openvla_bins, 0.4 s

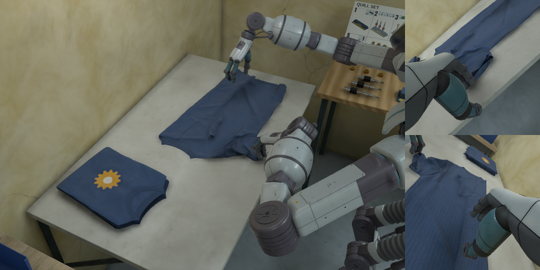R 174 -287 1939, 1 75 66, -71 47 -52, 75, tips 21 10 153, 30 106 155, 6 105 155. L 274 94 1644, 0 75 66, 76 43 -49, 49, tips 21 -23 153, 30 -93 154, 6 -93 154. Base. Camera 1989, -1 -75 -66

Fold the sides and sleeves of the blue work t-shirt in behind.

128 128 128 128 128 128 161 128 128 128 128 128 128 128 128 128 129 126 115 128 128 128 106 128 128 128 128 128 128 128 128 128 128 128 128
